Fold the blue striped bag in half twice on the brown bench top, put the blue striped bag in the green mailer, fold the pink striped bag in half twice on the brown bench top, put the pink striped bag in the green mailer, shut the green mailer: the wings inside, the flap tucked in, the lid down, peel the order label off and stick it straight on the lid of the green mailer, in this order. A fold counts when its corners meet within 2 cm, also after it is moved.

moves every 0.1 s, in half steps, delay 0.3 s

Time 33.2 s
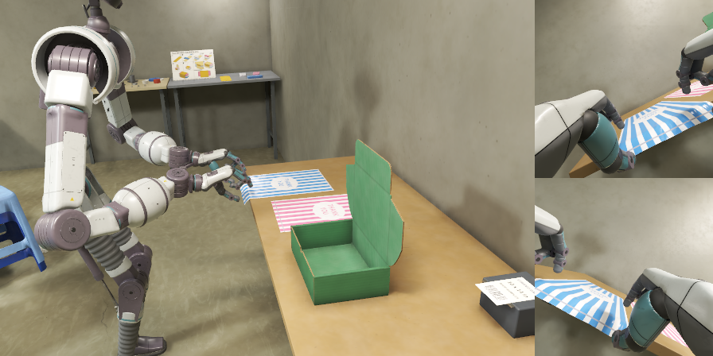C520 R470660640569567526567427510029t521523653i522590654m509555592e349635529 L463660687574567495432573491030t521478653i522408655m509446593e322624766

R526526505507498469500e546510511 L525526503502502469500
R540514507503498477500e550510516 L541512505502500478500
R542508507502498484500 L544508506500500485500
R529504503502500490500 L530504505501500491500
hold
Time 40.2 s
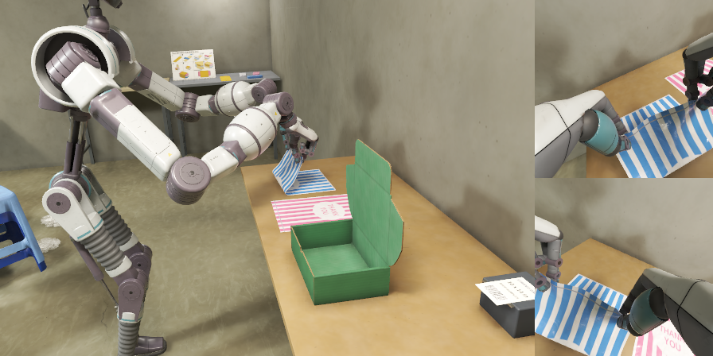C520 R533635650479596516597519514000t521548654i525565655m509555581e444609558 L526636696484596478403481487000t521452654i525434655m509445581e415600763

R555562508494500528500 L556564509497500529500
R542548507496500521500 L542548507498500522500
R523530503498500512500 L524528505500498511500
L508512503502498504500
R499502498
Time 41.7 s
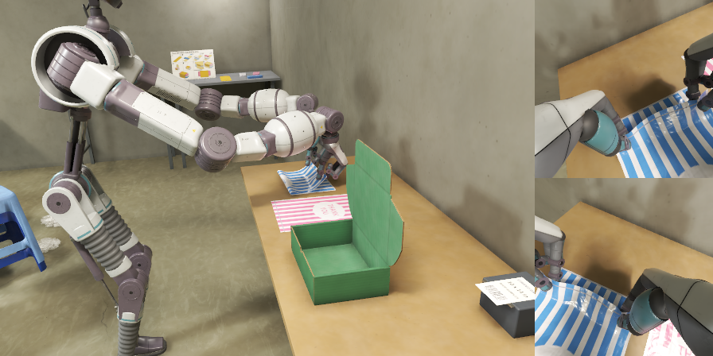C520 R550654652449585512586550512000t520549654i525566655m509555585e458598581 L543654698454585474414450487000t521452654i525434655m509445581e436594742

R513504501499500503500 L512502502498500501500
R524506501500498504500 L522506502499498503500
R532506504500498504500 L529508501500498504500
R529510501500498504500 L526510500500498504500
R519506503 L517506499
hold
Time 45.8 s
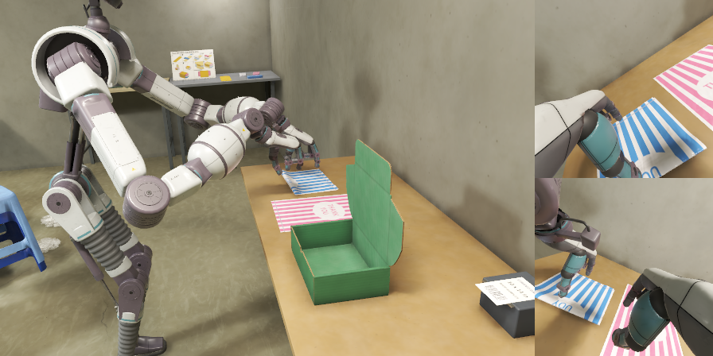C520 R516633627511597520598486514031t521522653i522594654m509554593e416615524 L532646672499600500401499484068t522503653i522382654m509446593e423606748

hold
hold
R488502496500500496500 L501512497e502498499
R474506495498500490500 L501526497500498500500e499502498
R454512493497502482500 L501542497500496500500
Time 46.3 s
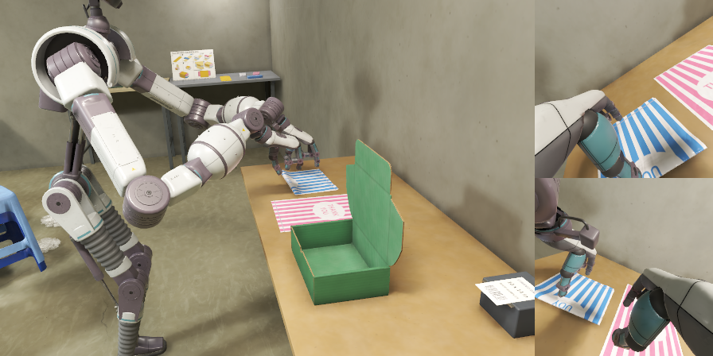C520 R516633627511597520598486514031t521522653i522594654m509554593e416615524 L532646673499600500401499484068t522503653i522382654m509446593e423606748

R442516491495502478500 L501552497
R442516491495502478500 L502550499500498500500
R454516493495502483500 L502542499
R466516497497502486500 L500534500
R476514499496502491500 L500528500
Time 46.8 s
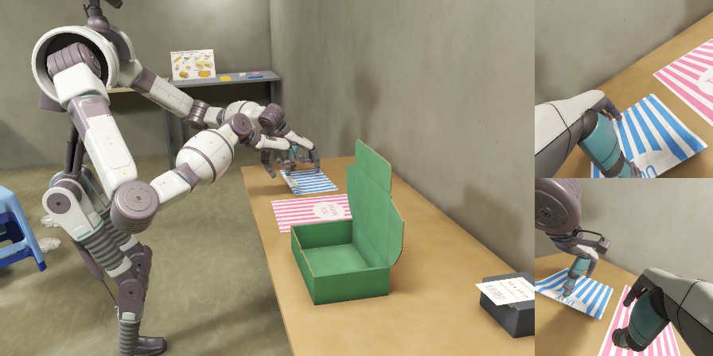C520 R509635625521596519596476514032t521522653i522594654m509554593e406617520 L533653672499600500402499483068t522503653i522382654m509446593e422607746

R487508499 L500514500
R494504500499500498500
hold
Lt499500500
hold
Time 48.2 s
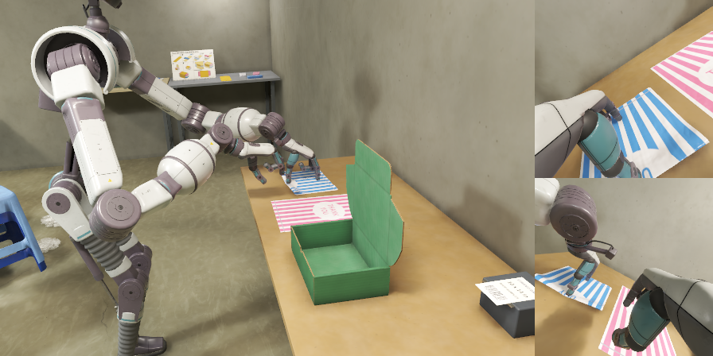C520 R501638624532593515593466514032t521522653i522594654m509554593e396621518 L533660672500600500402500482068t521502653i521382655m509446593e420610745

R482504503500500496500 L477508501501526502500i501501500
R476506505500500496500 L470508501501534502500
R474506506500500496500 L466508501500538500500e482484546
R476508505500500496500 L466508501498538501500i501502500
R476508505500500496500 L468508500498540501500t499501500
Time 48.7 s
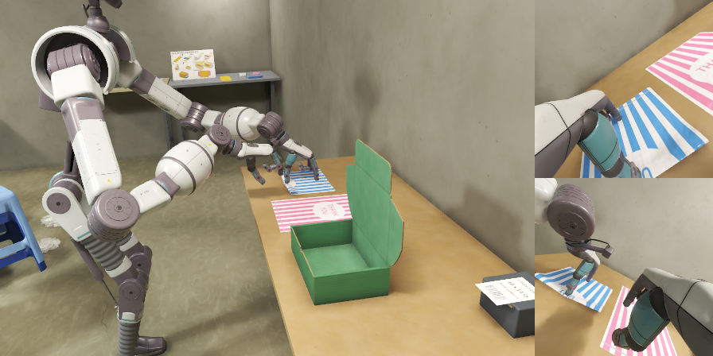C520 R498639624534593516592464513032t521522653i522594654m509554593e393621517 L530660672500600500400500495068t522502653i521381655m509446593e418609750

R478508505500500494500 L470508500498540501500
R478508505 L470508501500540500500
R476508505500500496500 L470508501498538501500
R476506505500502496500 L470508501498538501500i500501500
R476508505500502496500e478506500 L468508502498540501500
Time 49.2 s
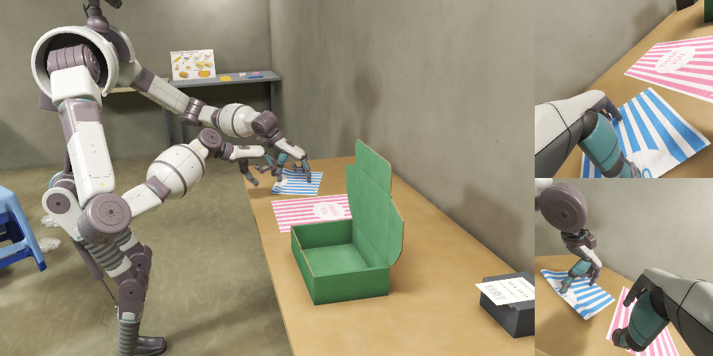C520 R492640626538591516591460513032t521522653i522594654m509554593e386623517 L522660672500600500404500528069t521503653i522382654m509446593e414604760

R478508505500500496500 L468508502500540500500
R480508504500500496500 L470508501500540500500t501500500
R478506505500500496500 L472508501498538501500
R478506505500500496500 L470508501499538503500
R478508505500500496500 L470508501499538503500e503474518
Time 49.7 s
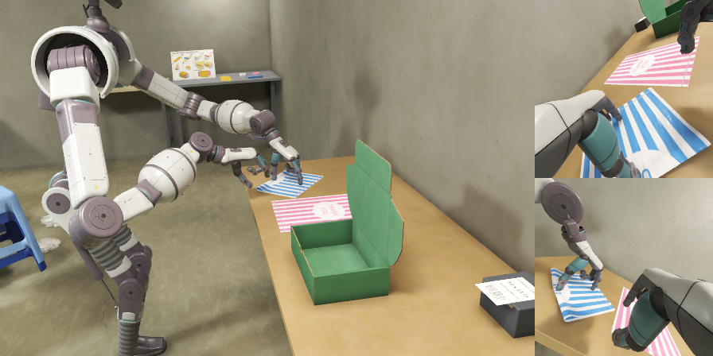C520 R486642627542590516589456513032t521522653i522594654m509554593e381625517 L515660672500600501419500558068t521503653i521382654m509446593e413598767

R478508505500500496500 L470508501498540501500
R476508505500500494500 L470508501500540500500i500502501
R476508505 L468508502500540500500t501500501
R476508505500500496500 L466508501499540503500
R476506505500500496500 L466508501499538503500
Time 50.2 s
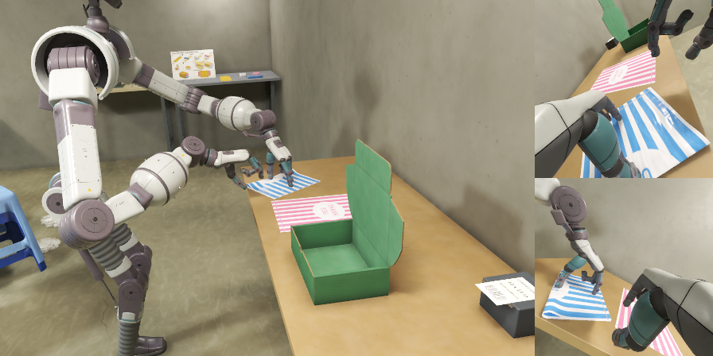C520 R481643628545588516587453513032t521522653i522594654m509554593e375626517 L509660671500600501439499579068t521502653i521382654m509446593e414593771

R474508506500500496500 L468508500499538503500
R476506505500500496500e477504501 L468508502501538502500t501497500i501504500m500500499
R480508504500500496500e478502500 L472510501501532502500t501495500i501505501m500501496
R486506503e483502501 L478508500499524503500
R493504503499500498500e490502502 L486500502499514503500t501495500i501505501m500500496
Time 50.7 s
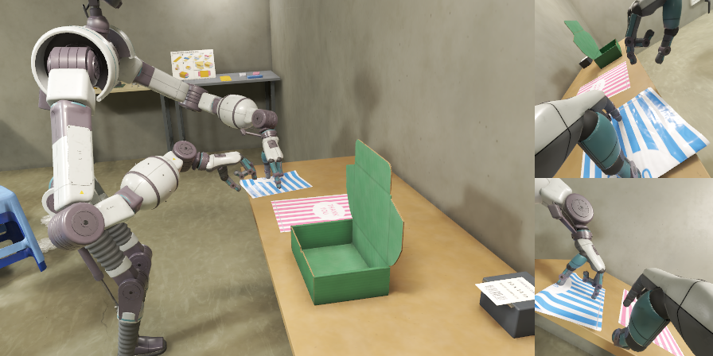C520 R475645629549586516585449513032t521522653i522594654m509554593e368628518 L501660671500600501469499595068t521502654i521382655m509446593e414591772

R498502501e496500502 L494490500501506502500t501498500i501503500m500500496
L498474501t501500500m500500496
L500458500t500501500m500500498
L498462501t500505499i500494499m500500507
L500472500
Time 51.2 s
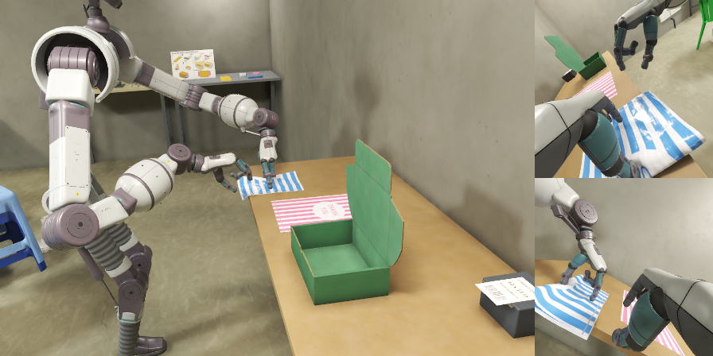C520 R472646630551585516584447513032t521522653i522594654m509554593e364628518 L497659671500600501486499599060t521497654i522388655m509446587e415590772

hold
L500496500t500501500m500499502
hold
hold
hold
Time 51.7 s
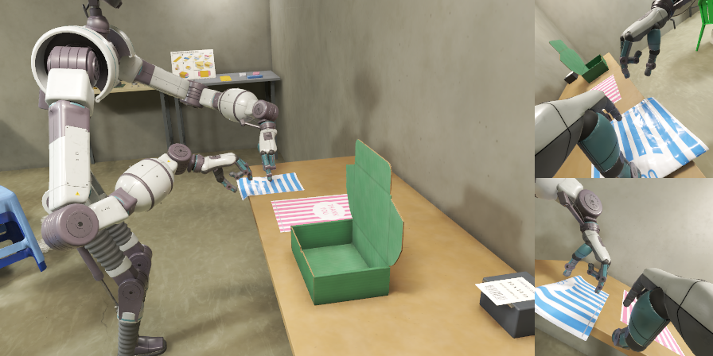C520 R472645630551585516584447513032t521522653i522594654m509554593e364628518 L497652671500600501486499599068t521502653i522382654m509446593e416587773

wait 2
R499502498 L500502500
hold
L499502498
hold
L500502500
hold
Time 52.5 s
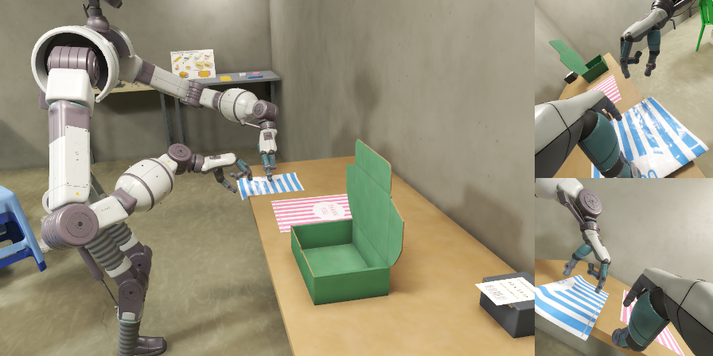C520 R472646630551585516584447513032t521522653i522594654m509554593e364628518 L497652671500600501486499599068t521502653i522382654m509446593e416587773

Le507486506
Le515470509
Le518458512
Le517456510
L500500500e519456509
Le518456508
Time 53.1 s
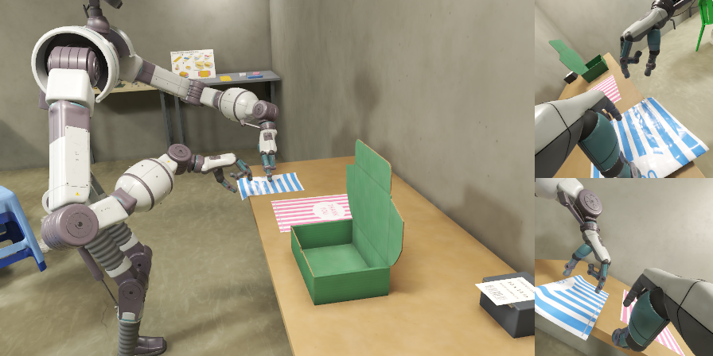C520 R472646630551585516584447513032t521522653i522594654m509554593e364628518 L497652671500600501486499599068t521502653i522382654m509446593e417585774

R499502503 L496500502497498499500t500496500i500505500e511464511
R498500505502500499500 L491498504495490498500t500493500i500508500e491478519
R497504508 L481502506494482496500t500490500i500511500
R496502512 L475500508491474493500t500489500i500511500
R497504514 L472498510487468490500t500488500i500511500
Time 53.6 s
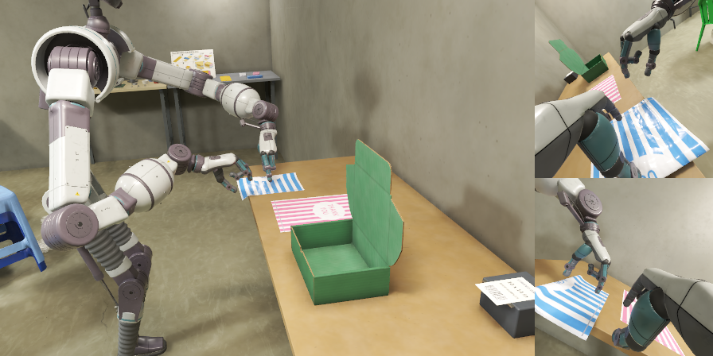C520 R472646630551585516584447513032t521522653i522594654m509554593e364629518 L497652671501600500485500599065t521500653i522384654m509446593e420573778

R496504517502500499500 L468500511487464488500t500490500i500506500
R496504517 L468498511487464488500t500496500i500505500
R495504515502498499500 L467500509487466490500t500497500
R497504514e502504506 L469500508487466490500t500500501i500503500
R497504514502498499500e503504507 L470502506487466488500t500501500i500501500
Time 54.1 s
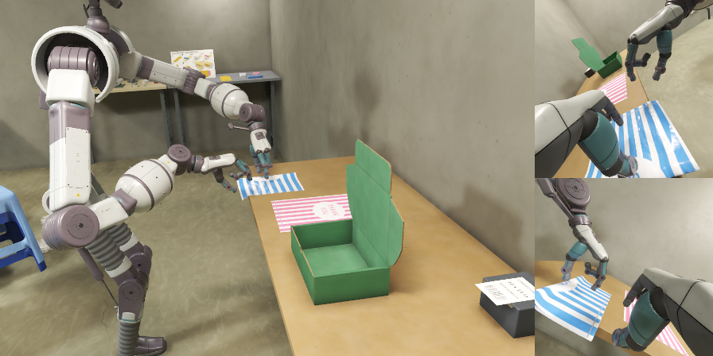C520 R471647633551584518584447512032t521522653i522594654m509554593e363631522 L490652673509599493460510591042t521484653i522399654m509446593e406574788

R497504514e500508511 L470502506487464488500t500501500
R497506514502500499500e498508512 L469502508487464490500t500496499i500504500m500500498
R497504514 L471500508487464490500t500498500i500500501m499500500
R497504514502500499500 L472500510487464488500i500499500m499500500
R495506515 L471504508487464488500i500498500m500500501
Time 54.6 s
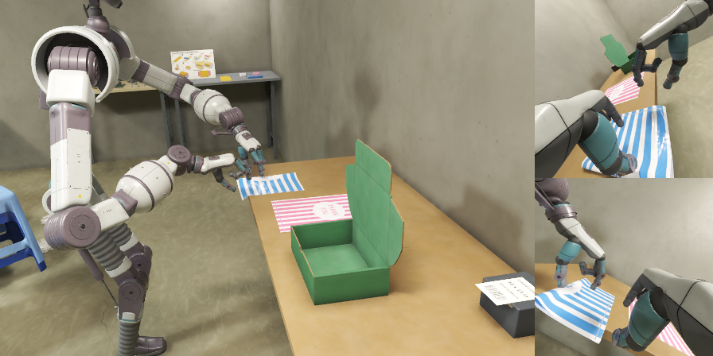C520 R470648637551584519583446512032t521522653i522594654m509554593e363632523 L484652675519597487439523576041t521485653i522402654m509446593e392582792

R497504514502498499500 L471502508488464487500
R497504514 L473502507488464487500
R497504514 L471504508489464489500e413568467
R495504515502500499500 L471504508489464489500e414566460
R497504514 L470502506489464489500e413568452
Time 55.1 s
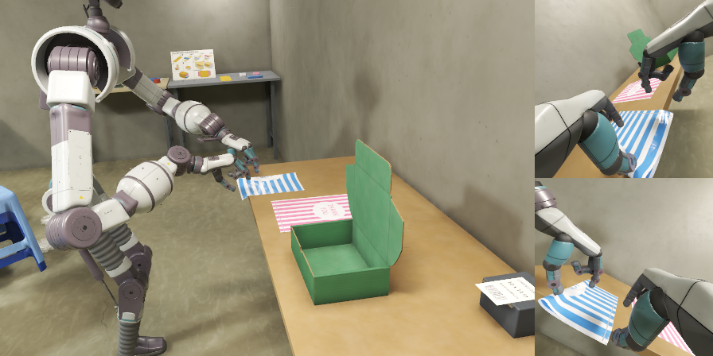C520 R470649640552583520583446512032t521522653i522594654m509554593e362634526 L477651676532593483422536550039t521483653i522402655m508446593e370599790

R497506514 L470504506489464489500e408570440
R497506514502498499500 L470504506489462489500e408568434
R497504514 L470504506488462487500e409564427
R495506515501498497500 L470506506488464487500e409562421
R495512513503500492500 L470512506489468485500e405556416
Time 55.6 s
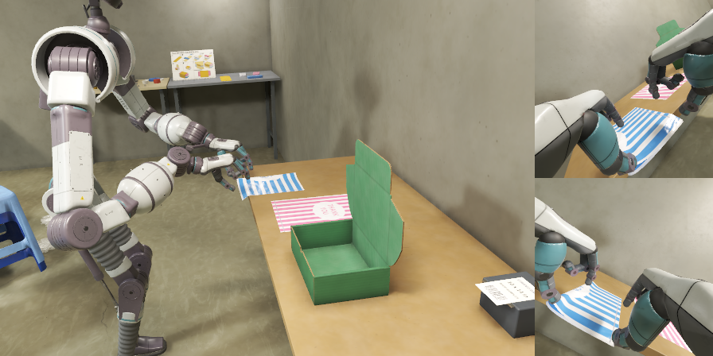C520 R469650644552583522583445512032t521522653i522594654m509554593e362636529 L470651678545588485414547521039t521483653i522402655m509446593e348615780

R492524508506500482500 L472520505493474477500e397546413
R488536503506500472500 L475530502498484468500e395534413
R485544500506498467500e424504516 L480538499503492464500e403526417
R484548498505498465500e444500510 L486542497504498464500e422520426
R488548496505498465500e474496500 L488544496505502465500e452512453
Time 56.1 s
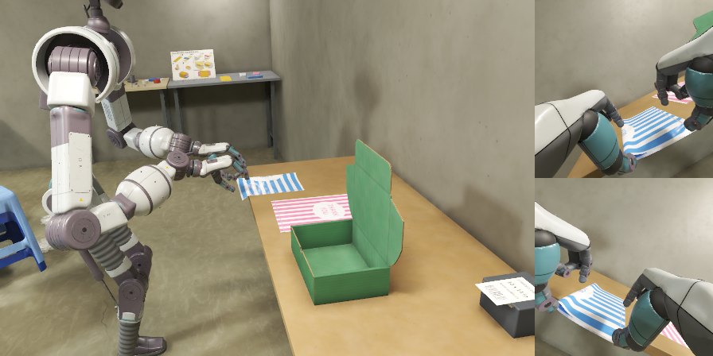C520 R468653647558578525578438511032t521522653i522594654m509554593e353637533 L463652680562578492422561490039t521483653i522402655m509446593e319629758

R488548498507498465500e495498498 L490544496503502466500e490504487
R501544502506498467500 L502540499503502466500e524504510
R517538504506498467500 L516534502504502468500
R535522505505498474500 L529522503503502475500
R542512507502498484500 L538512504500500485500
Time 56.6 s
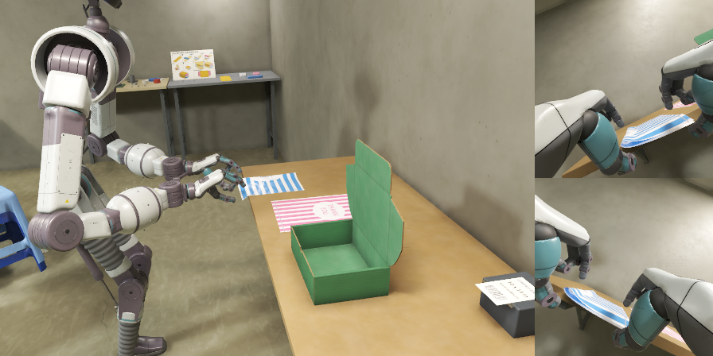C520 R465664647578556530556418508032t521522653i522594654m509554593e347638534 L460661680583556494444582492039t521483653i522402655m509446593e311632750

R544502506501500491500 L541502505501500491500
R536502504502500495500 L536500504501500493500
R525500503 L523500503
hold
hold
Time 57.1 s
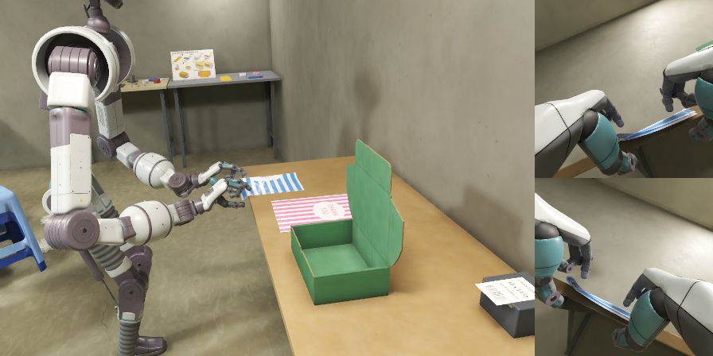C520 R474667649586541532541409506032t521522653i522594654m509554593e358640537 L468664681591541494459591494039t521483653i522402655m509446593e322635750

hold
hold
R497498499499500498500t500503500 L498500501t500499500i500501500
R496496500t500507500i500496500 L496498500499500498500t500495500i500504500
R493494499501500497500 L493498499i500505500
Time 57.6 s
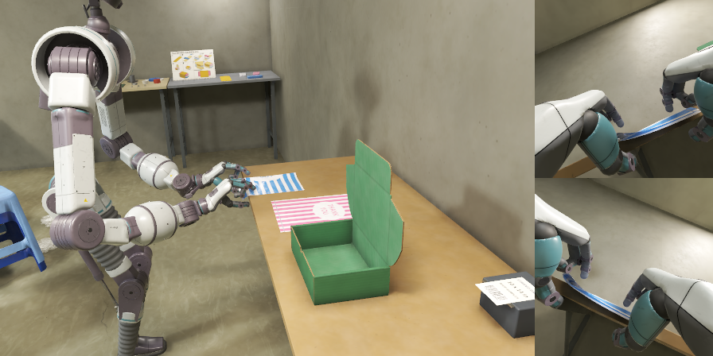C520 R476667649586540532541409506032t521522653i522594654m509554593e359640537 L470664681591540494460591494039t521483653i522402655m509446593e323635750

R491494499501500497500t500505500i500496500 L493498499501500497500t500495500i500505500
R491494499t500504500i501496500 L496498500501500497500t500496500i500505500
R493494499501500497500t500504500i501496500 L496498500501500497500t500496500i500505500
R493494499500500496500t500504500i501496500 L496498500501500497500t500496500i500505500
R493494499t500504500i500496500 L495500498501500497500t500496500i500505500
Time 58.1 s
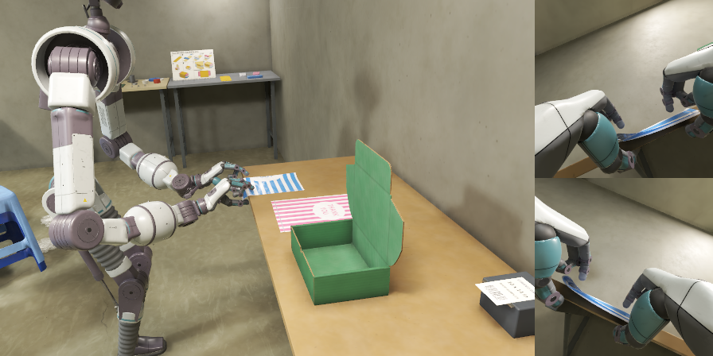C520 R474666649586539532539408506023t521529653i522590655m509554593e359639536 L469663681592539494461592494031t521478653i522407655m509446593e322635751

R496492500t500504500i500496500 L496498500t500496500i500505500
R498492501t500504500i500496500 L497498499t500496500i500505500
R498492501t499504500i500496500 L497496499t500495500i501505500
R496492502t499505500i500496500 L497496497t500495500i501505500
R498492501t500505500i501496500 Lt500495500i501505500
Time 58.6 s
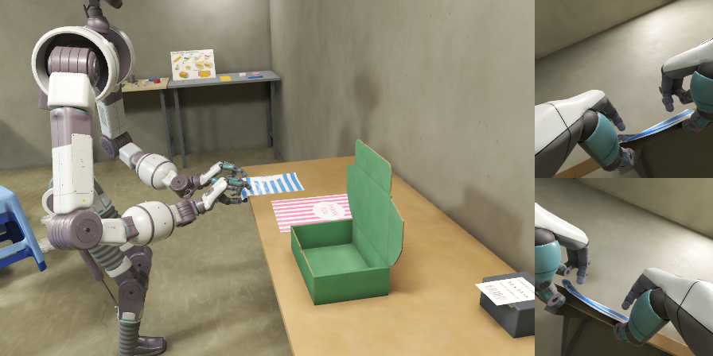C520 R473664649587537532537407506015t522534653i523585655m509554593e358639536 L468663681593537495463593495023t521473653i522413655m509446593e322634751

R498492501t500505500i500496500 L497496499t500495500i500504500
R498492501t500505500i500496500 L497496499t500495500i500504500
R498492501t500505500i500496500 L497496499t500495500i500504500
R498496501t500505500i500496500 Lt500495500i501505500
Rt500505500i500496500 Lt500495500i501505500
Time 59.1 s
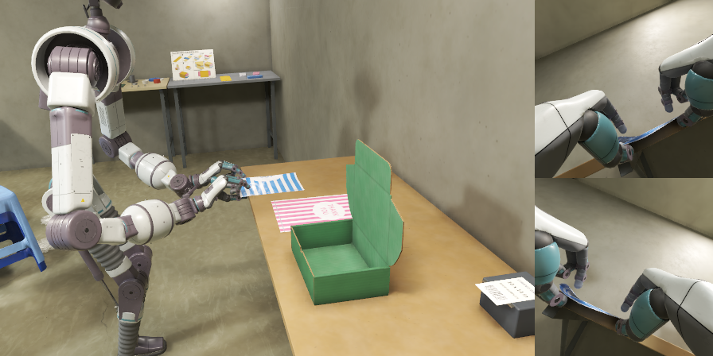C520 R472662649587537532537407506005t521541653i523578655m509554593e357639535 L467662681593537495463593495012t522465654i523421655m509446593e322634751

Rt500505499i501496500 Lt500495500i501505500
Rt500505499i501496500 Lt499495500i500505500
Rt500505500i501496500 Lt499495500i500505500
Rt500503500i500496500 Lt500494500i500505500
Rt500503500i500496500 Lt500494499i500505500
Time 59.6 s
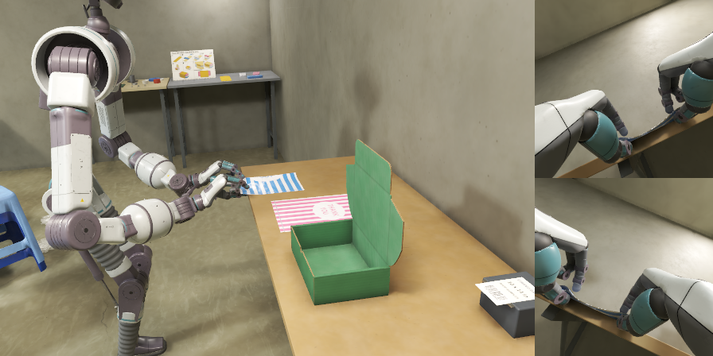C520 R472661649587537532537407506000t521548653i524573655m509554593e357639535 L467662681593537495463593495002t522459654i524427655m509446593e321634751

Rt500505500i500494500 Lt500494500i500505500
Ri501493499 Lt500495500i501505499
Ri501492498 Lt500494500i501506499
Rt500506498 Lt500496499i500503499
Rt501513496i502489497m500500497 Lt501492497i501507498m500500499
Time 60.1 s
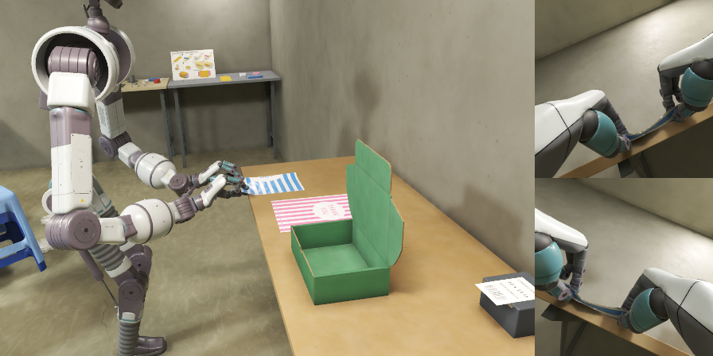C520 R472661649587537532537407506000t521550654i524570656m509554593e357639535 L467662681593537495463593495000t521452654i524432656m509446593e321634751

Rm500499496 Lt501490497i501510497m500501496
hold
Rm500500496 Lm500500496
R502496499499500503500m500500496 L500496500499500503500m500500496
R506484500498500510500m500500496 L504484500498500510500m500500496
